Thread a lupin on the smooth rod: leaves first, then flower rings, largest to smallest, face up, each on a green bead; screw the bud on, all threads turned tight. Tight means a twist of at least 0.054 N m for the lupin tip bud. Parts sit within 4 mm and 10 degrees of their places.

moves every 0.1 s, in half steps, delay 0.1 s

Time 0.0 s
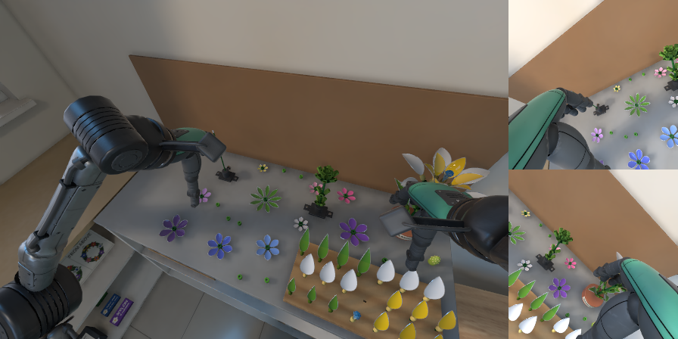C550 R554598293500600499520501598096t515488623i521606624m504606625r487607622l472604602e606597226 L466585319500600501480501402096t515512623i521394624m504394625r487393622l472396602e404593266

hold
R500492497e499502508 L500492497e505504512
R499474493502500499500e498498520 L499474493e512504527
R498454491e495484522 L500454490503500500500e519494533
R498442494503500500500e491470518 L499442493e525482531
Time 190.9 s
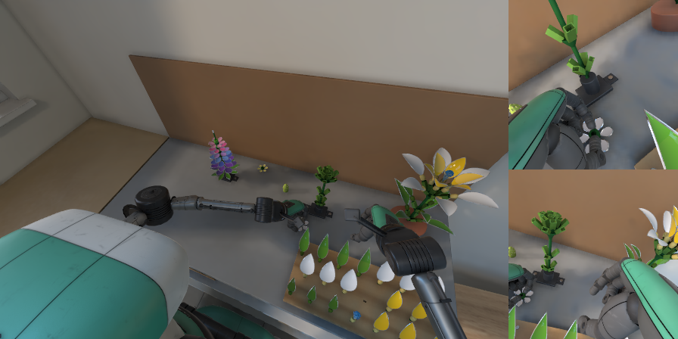C550 R552643313474595518556500583020t515523624i515571626m506544574r490540566l478539559e555613200 L522690343525595482440500420003t518467606i519442608m507457566r490459558l479459553e410643340

R500500500t500479502i499522501 Lm500499498r499499499l500499498
Rt500471500i500526499
Rt500474497i501523496
Ri501513497 Lm500499499r500499499
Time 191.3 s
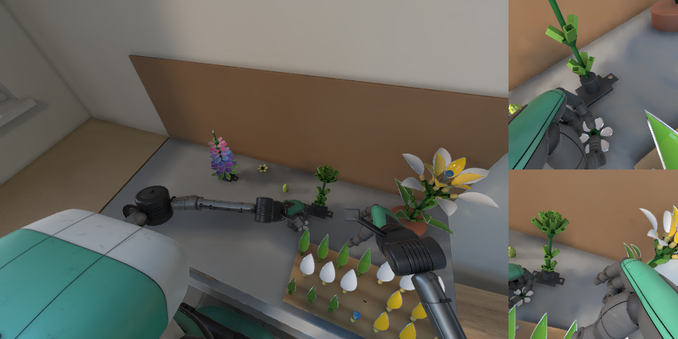C550 R552643313474595518556500583057t515498626i515596626m506544574r490540566l478539559e555613200 L522690343525595482440500420003t518467606i519442608m507456563r490458557l478458551e410643340

hold
hold
hold
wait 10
R502500499t500502501i500499500 L498498501
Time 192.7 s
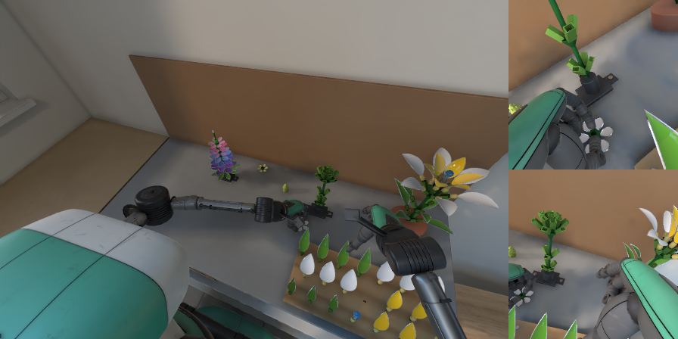C550 R552643313474595518556500583072t515488623i515606624m506544574r490540566l478539559e555613200 L522690343525595482440500420004t518467606i519442608m507455563r490458556l478458551e410643340

R515504496500498500500t500512502i500494502 L495482504e496486508
R531506490501496502500t500516501i499489502 L489460509e490476513
R544510484501494504500t500513498i499485499 L473438524
R553512480502494506500t500509493i500488496 L455428540
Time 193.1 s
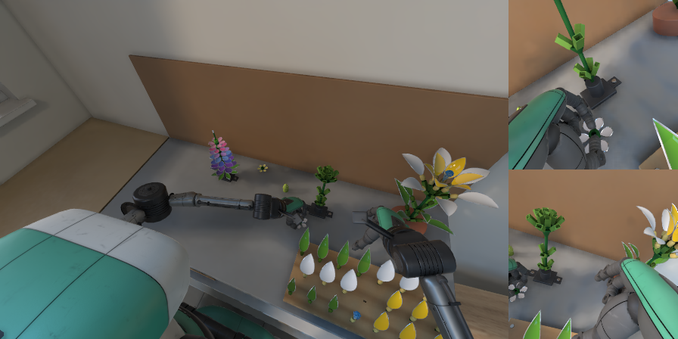C550 R556644312473595518554500584054t515501625i515596626m506544574r490540566l478539559e554614199 L521686344525595482440501420004t518467607i519442608m507455563r490458556l478458550e409640341

R562516478504492505500t500510487i500491490e492504484 L443428550
R569516477505492506500t501510485i501490484e493508485 L438430554
R573516476505490506500t501509489i501490487 L435432556
R573518476504490507500t502512494i502490493 L435432556
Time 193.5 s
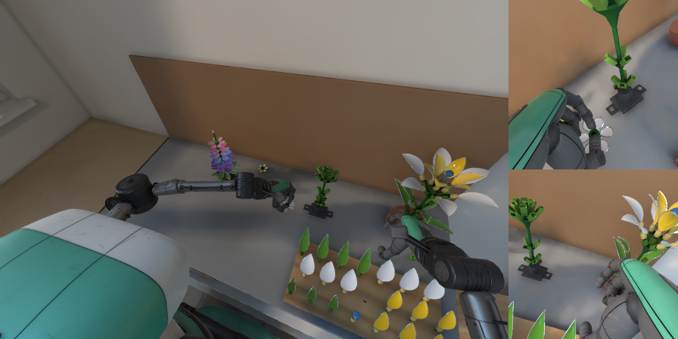C550 R568647308468593518550500587032t516514610i515579612m506544574r490540566l478539559e553614196 L509671354525595482440501420004t518467606i519442608m507455563r490458556l478458550e399634346

R573520476502492506500t501510498i501490498 L435434556498498501500
R573520479502492506500i501497499 L435434556e444466507
R573520479504492507500t499500499i500499499r500500499 L433434557e447468505
R574520480504492507500t499495500i500498500r500500501 L435432556e447468502
